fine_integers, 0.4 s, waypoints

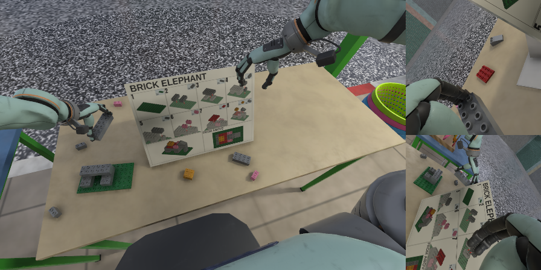R 418 -260 314, 0 0 -100, 51 86 0, 44, tips 12 11 104, 18 67 105, 3 67 105. L 538 183 143, 1 1 -100, -89 45 0, 81, tips 13 16 101, 18 -91 103, 3 -89 106. Base. Camera 115 -23 605, 53 -18 -83, -29 -96 3
41847,-26030,31373,8262,30302,-39,4391,1235,1069,10439,1800,6749,10490,322,6691,10473,53767,18277,14331,-16417,26665,18,8060,1293,1560,10089,1840,-9144,10335,349,-8866,10571,0,0,0

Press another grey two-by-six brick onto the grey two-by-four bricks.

41899,-26043,31335,8264,30290,-53,4407,1246,1042,10438,1804,6766,10491,324,6696,10469,48938,16355,22958,-10819,29487,131,7827,1218,455,10364,1787,-7937,10735,350,-8245,10650,2,-8,2
